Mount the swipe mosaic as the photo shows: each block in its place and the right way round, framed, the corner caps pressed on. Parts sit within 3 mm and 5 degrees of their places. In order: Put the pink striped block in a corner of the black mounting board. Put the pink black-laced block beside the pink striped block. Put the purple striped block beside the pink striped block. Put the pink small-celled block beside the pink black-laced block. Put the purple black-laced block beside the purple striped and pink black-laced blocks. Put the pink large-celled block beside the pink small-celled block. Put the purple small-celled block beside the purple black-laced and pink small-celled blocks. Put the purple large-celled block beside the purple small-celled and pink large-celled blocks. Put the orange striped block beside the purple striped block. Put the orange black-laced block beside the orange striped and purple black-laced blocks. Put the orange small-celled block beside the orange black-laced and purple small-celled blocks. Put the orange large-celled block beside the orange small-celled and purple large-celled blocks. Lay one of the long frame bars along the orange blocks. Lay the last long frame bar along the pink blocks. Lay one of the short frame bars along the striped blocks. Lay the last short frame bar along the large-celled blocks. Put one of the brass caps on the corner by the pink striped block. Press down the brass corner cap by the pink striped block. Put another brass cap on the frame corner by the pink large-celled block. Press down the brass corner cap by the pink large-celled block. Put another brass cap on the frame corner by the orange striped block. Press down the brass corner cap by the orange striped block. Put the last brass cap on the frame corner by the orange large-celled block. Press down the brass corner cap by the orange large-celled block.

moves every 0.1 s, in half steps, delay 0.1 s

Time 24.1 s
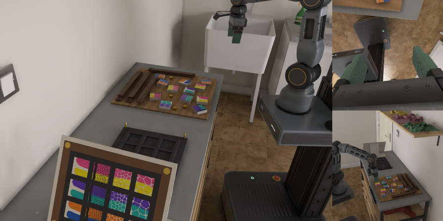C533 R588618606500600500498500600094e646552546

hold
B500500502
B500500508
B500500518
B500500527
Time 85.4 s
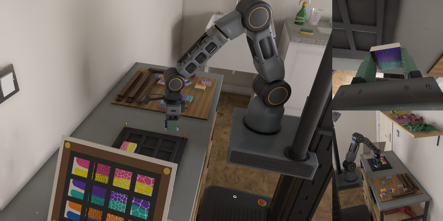C533 R510666482500600500496500600051e573559495

R439506411498520500500
R439510409498522500500
R439512409500522500500
R443514414500520502500
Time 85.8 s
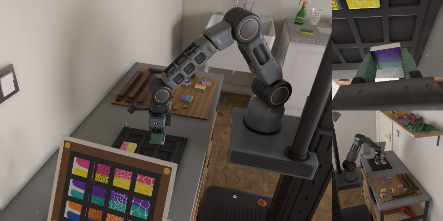C533 R497667463500600500512500599051e563566486

R446518418498516502500
R451520429498512500500
R461520445500508500500
R475518462
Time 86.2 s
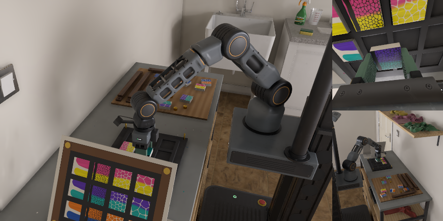C533 R486670446500600500523500597051e553577477

R486512480
hold
hold
hold
R500512502
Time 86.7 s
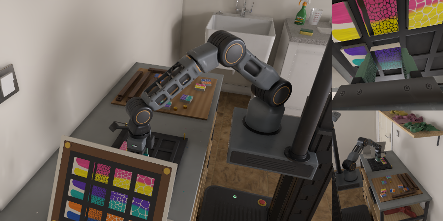C533 R483672442500600500524500597051e550581474

R500526502
R500526500
R500520500500502500510
R500510500500502500507
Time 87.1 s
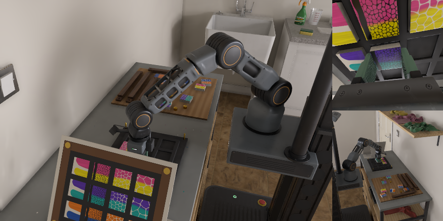C533 R483677442500600500524500597051e549583473

R500504500500500500500
hold
hold
hold
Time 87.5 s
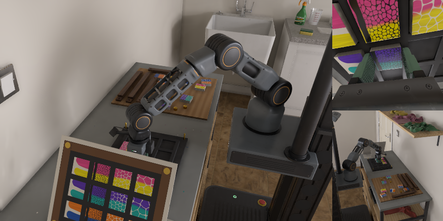C533 R483678442499600500525500597058e549584473

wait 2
R500484500
R503468504500500500504
R513462526500502500500
R524464551500506500500
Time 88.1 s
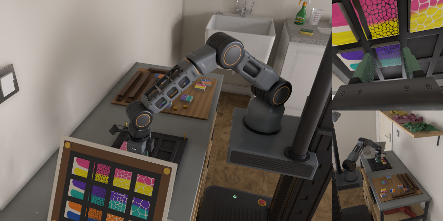C533 R483675443499600500524500597058e550582474

R533470575498514500500
R541476590500522500500
R546482595500528500500
R546484597500532500500
